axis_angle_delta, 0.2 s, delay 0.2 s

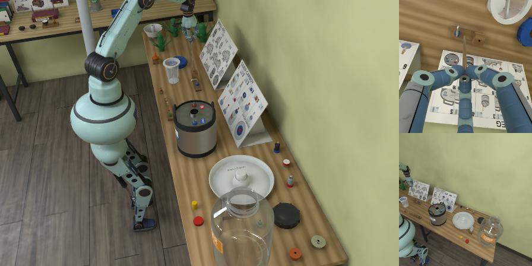R 481 390 336, 1 1 -100, 30 95 1, 3, tips 0 -11 146, 7 4 146, -9 5 146. Base. Camera 166 -1625 1460, 12 73 -67, 98 -21 -6

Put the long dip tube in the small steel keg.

position: -2.1 -8.6 2.9; rotation: -0.14 0.08 -0.99 3.4; gripper: 0.0; thumb: 0.0 0.4 -0.1; index: -0.5 -0.2 -0.3; middle: 0.5 -0.3 -0.3
base: 0.0 0.0 0.0
